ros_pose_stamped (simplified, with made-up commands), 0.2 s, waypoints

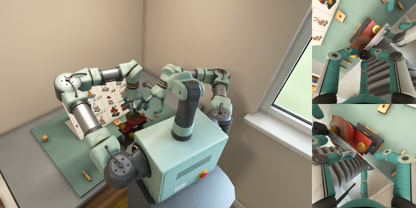R 422 -122 183, -12 56 -82, 18 -80 -57, 55, tips 0 -36 137, 30 18 137, -31 18 137. L 412 -18 244, 0 -1 -100, -11 -99 1, 35, tips 0 26 146, 22 -12 146, -22 -13 147. Base. Camera -292 333 986, 61 -43 -67, -52 -85 6
right_pose: {position: {x: 0.4218, y: -0.1220, z: 0.1830}, orientation: {x: -0.948, y: -0.107, z: 0.032, w: 0.299}}
right_gripper: {position: 0.0553}
right_thumb: {thumb_x: 0.0000, thumb_y: -0.0359, thumb_z: 0.1366}
right_index: {index_x: 0.0304, index_y: 0.0179, index_z: 0.1368}
right_middle: {middle_x: -0.0308, middle_y: 0.0181, middle_z: 0.1368}
left_pose: {position: {x: 0.4117, y: -0.0176, z: 0.2435}, orientation: {x: 0.998, y: -0.056, z: 0.000, w: 0.004}}
left_gripper: {position: 0.0352}
left_thumb: {thumb_x: 0.0000, thumb_y: 0.0260, thumb_z: 0.1464}
left_index: {index_x: 0.0222, index_y: -0.0124, index_z: 0.1462}
left_middle: {middle_x: -0.0219, middle_y: -0.0126, middle_z: 0.1466}
base: {forward: 0.0000, left: 0.0000, turn_left: 0.000}

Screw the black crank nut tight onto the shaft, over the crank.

right_pose: {position: {x: 0.4218, y: -0.1221, z: 0.1830}, orientation: {x: -0.948, y: -0.107, z: 0.032, w: 0.299}}
right_gripper: {position: 0.0559}
right_thumb: {thumb_x: 0.0000, thumb_y: -0.0358, thumb_z: 0.1374}
right_index: {index_x: 0.0308, index_y: 0.0179, index_z: 0.1370}
right_middle: {middle_x: -0.0310, middle_y: 0.0183, middle_z: 0.1369}
left_pose: {position: {x: 0.4116, y: -0.0172, z: 0.2433}, orientation: {x: 0.970, y: 0.242, z: 0.001, w: 0.004}}
left_gripper: {position: 0.0356}
left_thumb: {thumb_x: 0.0000, thumb_y: 0.0255, thumb_z: 0.1465}
left_index: {index_x: 0.0223, index_y: -0.0126, index_z: 0.1462}
left_middle: {middle_x: -0.0222, middle_y: -0.0128, middle_z: 0.1467}
base: {forward: 0.0000, left: 0.0001, turn_left: 0.000}
